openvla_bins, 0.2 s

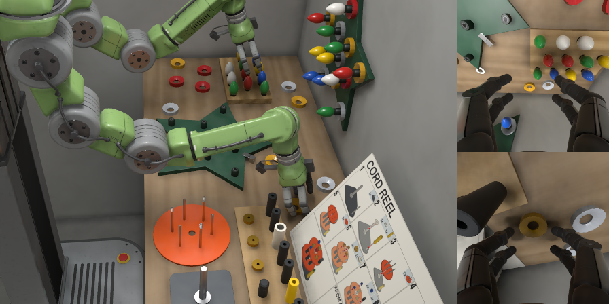R 188 125 1370, 28 75 60, 19 -66 73, 60, tips 18 -38 147, 18 38 147, -18 38 147, -18 -38 147. L 69 -277 1614, 28 68 68, -12 -68 73, 70, tips 18 43 147, 18 -43 147, -18 -43 147, -18 43 147. Base. Camera 1879, 6 -74 -67

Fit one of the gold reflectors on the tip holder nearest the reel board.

127 134 134 128 128 128 80 128 133 128 128 124 128 128 124 128 128 132 128 128 128 128 128 128 128 141 128 128 128 128 128 128 128 128 128 128 128 128 128 128 128
